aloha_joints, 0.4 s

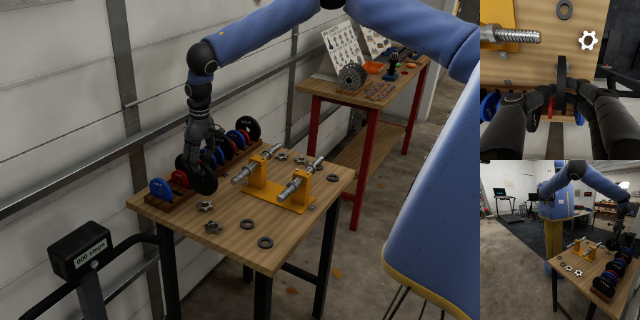R joints 107 5 -119 87 -65 17 72, 797 93 154, 2 0 -100, -18 98 0, 9, tips 0 -15 176, 15 16 178, -15 16 178. Torso joints 737. Base. Camera -73 807 831, 60 -62 -50, -71 -70 1
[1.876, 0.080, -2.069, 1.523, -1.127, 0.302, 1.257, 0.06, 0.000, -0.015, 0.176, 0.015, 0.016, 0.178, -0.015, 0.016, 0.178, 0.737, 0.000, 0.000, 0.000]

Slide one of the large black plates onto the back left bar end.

[1.899, 0.178, -2.036, 1.768, -1.133, 0.233, 1.384, 0.00, 0.000, 0.003, 0.167, 0.015, -0.001, 0.171, -0.015, 0.000, 0.171, 0.737, 0.000, 0.000, -0.001]
